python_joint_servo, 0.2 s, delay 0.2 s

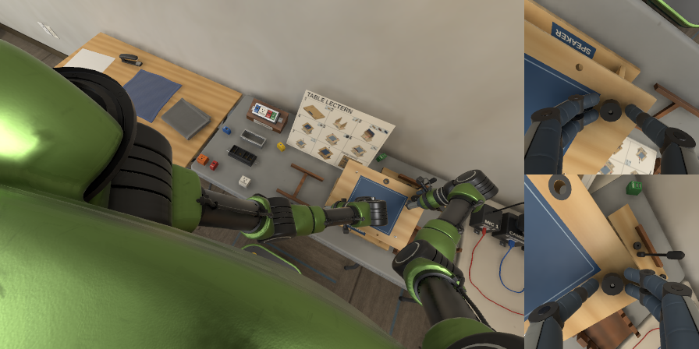R joints 18 28 59 13 -107 9, 624 -361 947, 35 0 -94, 82 -49 31, 33, tips 0 -25 145, 12 25 147, -12 24 147. L joints -51 26 50 -22 -103 -6, 461 -122 889, 35 0 -94, -41 90 -15, 33, tips 0 26 145, 12 -24 146, -12 -24 146. Torso joints 810. Base. Camera 87 26 1792, 35 21 -91, 50 -87 0
right.servo_j([0.321, 0.485, 1.029, 0.229, -1.861, 0.151])
right.gripper.move(0.033)
right.move_thumb(0.000, -0.025, 0.145)
right.move_index(0.012, 0.025, 0.147)
right.move_middle(-0.012, 0.024, 0.147)
left.servo_j([-0.888, 0.455, 0.867, -0.388, -1.800, -0.111])
left.gripper.move(0.033)
left.move_thumb(0.000, 0.026, 0.145)
left.move_index(0.012, -0.024, 0.146)
left.move_middle(-0.012, -0.024, 0.146)
torso.move(0.810)
base.move(0.000, 0.000, 0.000)

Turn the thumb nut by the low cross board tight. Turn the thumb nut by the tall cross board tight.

right.servo_j([0.193, 0.424, 1.126, -0.396, -1.729, -0.718])
right.move_thumb(0.000, -0.026, 0.145)
right.move_index(0.012, 0.024, 0.147)
right.move_middle(-0.012, 0.025, 0.147)
left.servo_j([-0.754, 0.372, 1.040, 0.211, -1.686, 0.706])
left.move_index(0.012, -0.025, 0.146)
